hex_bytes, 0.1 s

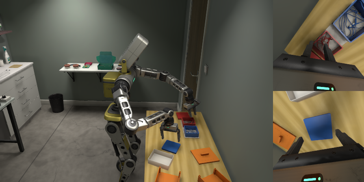R 240 925 1209, 14 99 -7, -87 15 46, 110. L 468 900 1495, 27 96 -6, -87 22 -45, 36. Base. Camera 1801, 0 41 91, 100 1 0

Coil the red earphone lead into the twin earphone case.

8018028048008008000008258058217D982B8C7ABD800800800
